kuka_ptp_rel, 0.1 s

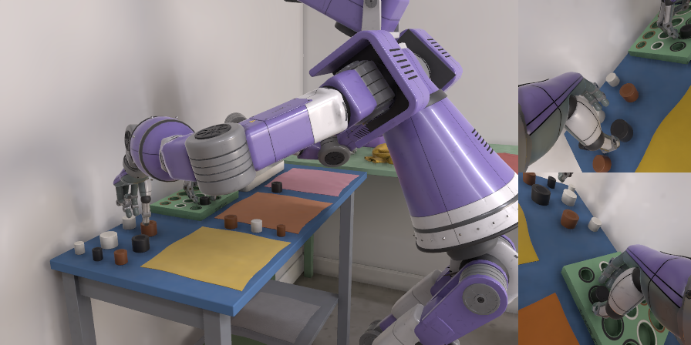R joints 70 12 -44 87 34 -73 6, 576 21 42, 0 0 -100, 78 62 0, 34, tips 15 22 124, 24 71 126, 6 71 125, -10 40 66. L joints 82 67 -61 99 70 -52 10, 553 302 87, 0 0 -100, -93 37 0, 55, tips 15 -12 124, 24 -82 125, 6 -82 125, -10 -40 66. Torso joints 412. Base. Camera -226 1071 484, 49 -83 -27, -86 -50 -2

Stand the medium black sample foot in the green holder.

R: PTP_REL {A1 0.66, A2 0.13, A3 0.35, A4 0.81, A5 0.46, A6 -1.26, A7 0.27}
R: GRIP(45.8)
R: SET_thumb({thumb_x 0.0, thumb_y -2.0, thumb_z 0.0})
R: SET_index({index_x 0.0, index_y 3.0, index_z 0.0})
R: SET_middle({middle_x 0.0, middle_y 3.0, middle_z 0.0})
L: GRIP(55.5)
